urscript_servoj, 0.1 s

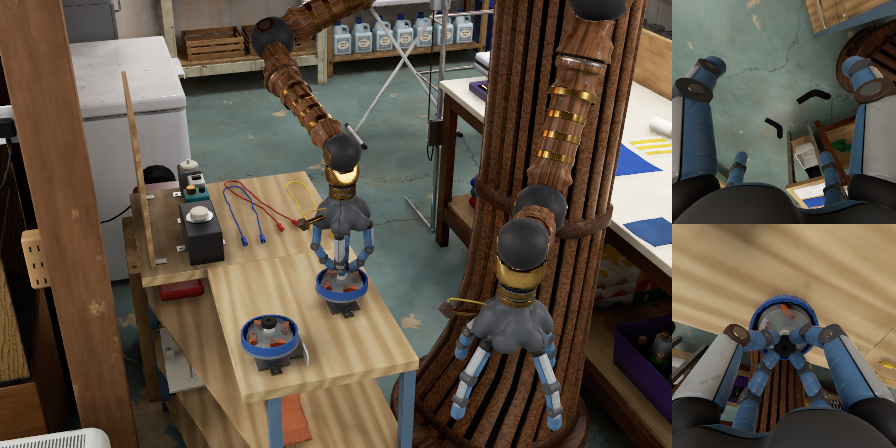R joints 29 68 -117 105 61 -72 -142, 526 -25 111, 0 0 -100, -67 -74 0, 25, tips 0 -22 178, 23 0 178, 0 23 178, -21 0 178. L joints 17 21 18 96 -7 -116 53, 586 542 178, 0 0 -100, 0 -100 0, 195, tips 0 110 179, 110 0 179, 0 -110 179, -110 0 179. Torso joints 596. Base. Camera 1429 1243 1089, -50 -72 -49, -82 58 -1
servoj([0.5117, 1.1927, -2.0344, 1.8313, 1.0613, -1.2594, -2.4838]) # right
rq_move(222) # right
set_thumb([0.000, -0.022, 0.178]) # right
set_index([0.023, 0.000, 0.178]) # right
set_middle([0.000, 0.023, 0.178]) # right
set_ring([-0.021, 0.000, 0.178]) # right
servoj([0.3009, 0.3708, 0.3091, 1.6676, -0.1204, -2.0189, 0.9281]) # left
rq_move(0) # left
set_thumb([0.000, 0.110, 0.179]) # left
set_index([0.110, 0.000, 0.179]) # left
set_middle([0.000, -0.110, 0.179]) # left
set_ring([-0.110, 0.000, 0.179]) # left
set_torso([0.596])
set_base([0.000, 0.000, 0.0000])

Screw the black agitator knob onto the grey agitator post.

servoj([0.5099, 1.1875, -2.0375, 1.8210, 1.0584, -1.2538, -2.4886]) # right
rq_move(242) # right
set_thumb([0.000, -0.008, 0.171]) # right
set_index([0.005, 0.000, 0.169]) # right
set_middle([0.000, 0.003, 0.167]) # right
set_ring([-0.002, 0.000, 0.167]) # right
set_base([0.000, 0.000, -0.0003])
